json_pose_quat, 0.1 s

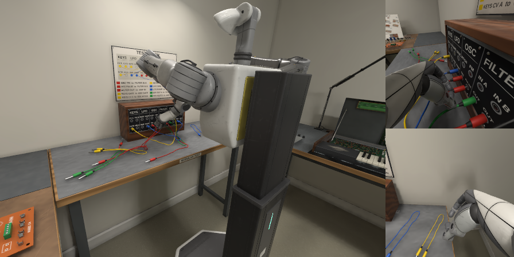R 502 -481 334, 12 23 -97, 88 -47 0, 5, tips 17 35 122, 18 67 124, 7 46 80, -11 43 71. L 618 15 80, 52 -3 -86, 0 -100 4, 0, tips 18 -41 123, 20 -59 125, 7 -47 79, -11 -43 71. Base. Camera -348 585 451, 71 -63 -32, -65 -76 6
{"right": {"position": [0.502, -0.481, 0.334], "rotation": [0.068, -0.851, -0.508, -0.112], "gripper": 0.005, "thumb": [0.017, 0.035, 0.122], "index": [0.018, 0.067, 0.124], "middle": [0.007, 0.046, 0.080], "ring": [-0.011, 0.043, 0.071]}, "left": {"position": [0.618, 0.015, 0.080], "rotation": [0.018, 0.963, 0.003, 0.268], "gripper": 0.000, "thumb": [0.018, -0.041, 0.123], "index": [0.020, -0.059, 0.125], "middle": [0.007, -0.047, 0.079], "ring": [-0.011, -0.043, 0.071]}, "base": [0.000, 0.000, 0.000]}

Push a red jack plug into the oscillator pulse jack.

{"right": {"gripper": 0.006, "index": [0.018, 0.066, 0.124], "middle": [0.007, 0.047, 0.080], "ring": [-0.010, 0.044, 0.070]}, "left": {"position": [0.618, 0.014, 0.079], "thumb": [0.021, -0.062, 0.113], "index": [0.023, -0.039, 0.112], "middle": [0.007, -0.047, 0.076], "ring": [-0.011, -0.043, 0.069]}}
